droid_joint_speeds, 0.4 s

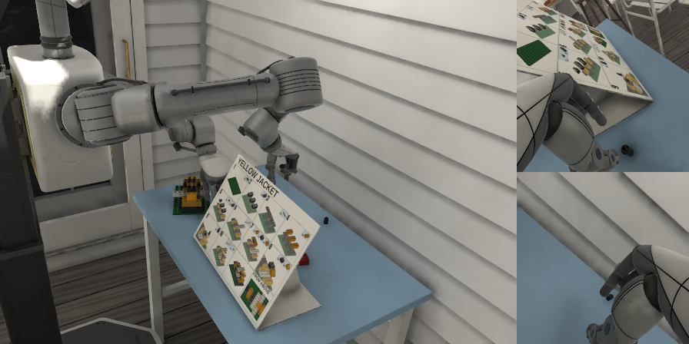R joints 94 47 -105 101 -126 50 -93, 634 -100 917, 1 0 -100, 99 13 1, 26, tips 14 21 134, 17 80 135, 7 47 80, -11 44 71. L joints 48 44 -74 125 58 -52 -3, 448 13 825, 0 0 -100, 0 100 0, 22, tips 14 -24 134, 17 -77 136, 6 -47 80, -11 -43 72. Torso joints 741. Base. Camera -99 -1097 1572, 49 74 -46, 85 -52 6

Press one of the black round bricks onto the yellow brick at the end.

[-0.08, 0.13, -0.05, 0.03, -0.10, -0.15, -0.09, 0.75, 0.000, 0.000, 0.000, 0.000, 0.000, 0.000, 0.000, 0.000, 0.000, 0.000, 0.000, 0.000, -0.03, -0.04, -0.02, -0.06, -0.03, 0.02, -0.03, 0.79, 0.000, 0.000, 0.000, 0.000, 0.000, 0.000, 0.000, 0.000, 0.000, 0.000, 0.000, 0.000, 0.000, 0.000, 0.000, 0.000]
